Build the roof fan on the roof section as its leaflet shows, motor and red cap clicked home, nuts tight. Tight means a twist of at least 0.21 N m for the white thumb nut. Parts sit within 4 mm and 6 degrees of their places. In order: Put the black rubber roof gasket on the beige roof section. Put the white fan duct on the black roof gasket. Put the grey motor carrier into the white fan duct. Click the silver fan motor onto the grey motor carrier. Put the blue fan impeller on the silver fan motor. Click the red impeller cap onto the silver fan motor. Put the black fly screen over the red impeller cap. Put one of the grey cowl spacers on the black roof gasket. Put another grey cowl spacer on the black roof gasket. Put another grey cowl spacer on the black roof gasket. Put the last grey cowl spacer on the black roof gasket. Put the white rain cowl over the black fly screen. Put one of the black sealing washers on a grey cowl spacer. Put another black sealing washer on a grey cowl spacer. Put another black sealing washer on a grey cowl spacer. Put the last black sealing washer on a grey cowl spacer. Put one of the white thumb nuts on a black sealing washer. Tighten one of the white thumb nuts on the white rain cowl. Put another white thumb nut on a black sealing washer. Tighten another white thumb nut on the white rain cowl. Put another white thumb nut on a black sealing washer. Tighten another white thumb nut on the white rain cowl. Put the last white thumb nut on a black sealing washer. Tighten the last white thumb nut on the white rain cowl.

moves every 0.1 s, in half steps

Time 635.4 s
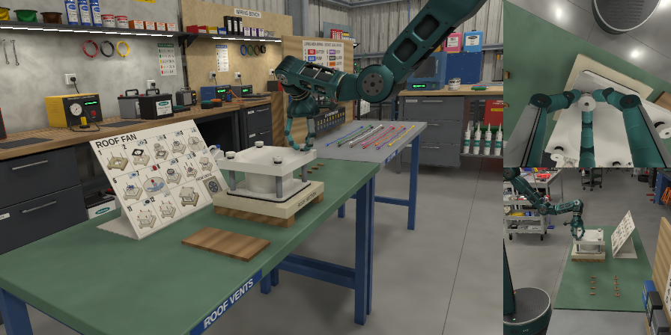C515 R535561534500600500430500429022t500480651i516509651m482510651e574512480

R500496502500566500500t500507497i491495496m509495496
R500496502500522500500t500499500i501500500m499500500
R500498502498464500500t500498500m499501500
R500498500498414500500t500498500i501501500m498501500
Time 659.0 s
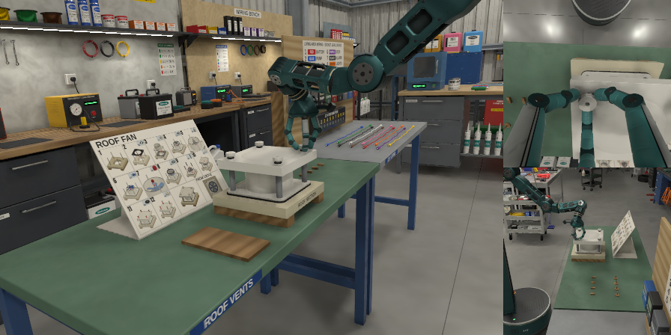C515 R535561534501600500413501452030t500477651i519511651m479512652e571507483

Ri506504500
Rt500496501i505503501
Rt500498501
hold
hold
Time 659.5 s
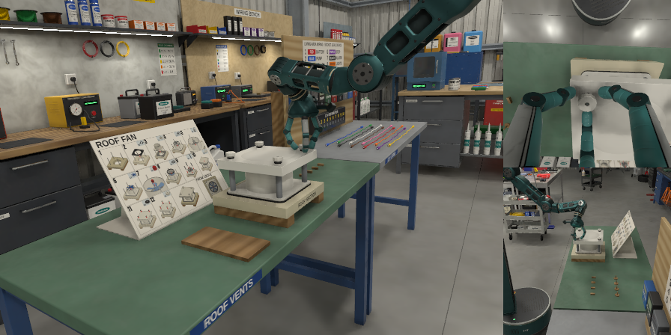C515 R535561534501600500412501452042t500471652i525515652m475515652e571507483

R500494500500496500500
R500490502500490500500
R500484500500482500500
R500480500500472500500
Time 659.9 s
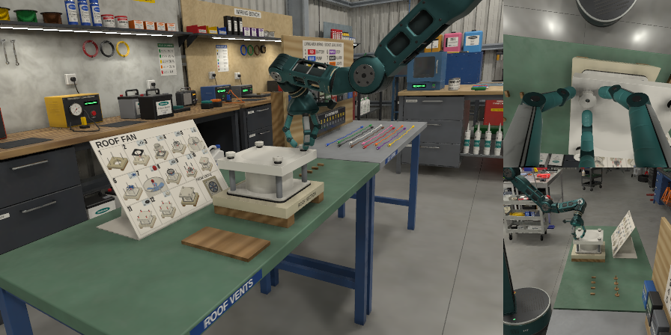C515 R535558534500600500418501443042t500471652i525515652m475515652e571508483

R500478500500466500500
R502478498500468500500
R502480498502474500500
R505484495502480502500
